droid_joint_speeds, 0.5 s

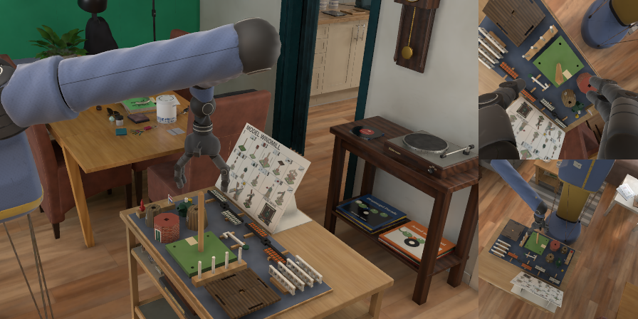R joints 109 34 -122 118 -65 4 40, 657 -159 296, -1 0 -100, -65 76 0, 118, tips 0 -73 177, 15 67 178, -15 67 178. Torso joints 919. Base. Camera -174 -1420 1126, 55 71 -44, 80 -60 4

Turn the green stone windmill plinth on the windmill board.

[-0.01, -0.01, -0.01, -0.01, -0.01, -0.01, 0.00, 0.45, 0.000, 0.026, 0.000, 0.000, -0.035, 0.000, 0.000, -0.035, 0.000, 0.000, 0.000, 0.000, 0.000]
